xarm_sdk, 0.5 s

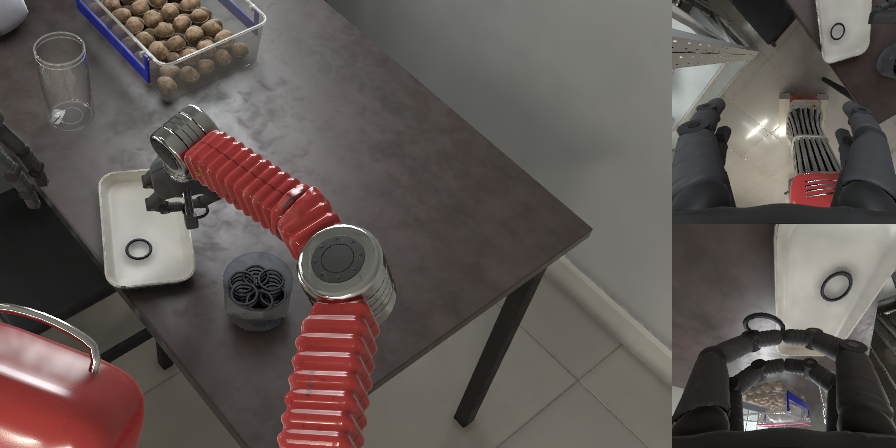R 725 -9 834, 35 13 -93, -36 93 0, 0, tips 18 -8 130, 18 6 130, -18 6 130, -18 -6 130. L 533 203 1045, 0 0 -100, 0 -100 0, 126, tips 18 74 147, 18 -74 147, -18 -74 147, -18 74 147. Camera -190 -226 1950, 63 -2 -78, 9 -99 10
right.set_servo_cartesian([725.0, -8.8, 833.8, 180.0, 21.8, -159.1])
right.set_gripper_position(0)
right.move_thumb(18.4, -8.5, 130.0)
right.move_index(18.4, 6.5, 130.1)
right.move_middle(-18.4, 6.1, 130.4)
right.move_ring(-18.4, -6.2, 130.3)
left.set_servo_cartesian([533.3, 202.6, 1044.8, 180.0, 0.1, 0.1])
left.set_gripper_position(850)
left.move_thumb(18.4, 74.0, 146.6)
left.move_index(18.4, -74.1, 146.5)
left.move_middle(-18.4, -74.1, 146.5)
left.move_ring(-18.4, 74.1, 146.5)

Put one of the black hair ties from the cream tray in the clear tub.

right.set_servo_cartesian([647.7, -109.1, 832.4, 180.2, 5.7, -159.0])
right.move_thumb(18.4, -4.4, 127.9)
right.move_index(18.4, 1.4, 127.1)
right.move_middle(-18.4, -1.2, 127.2)
right.move_ring(-18.4, 1.1, 127.2)
left.set_servo_cartesian([533.4, 202.4, 1044.5, 180.0, 0.0, 0.1])
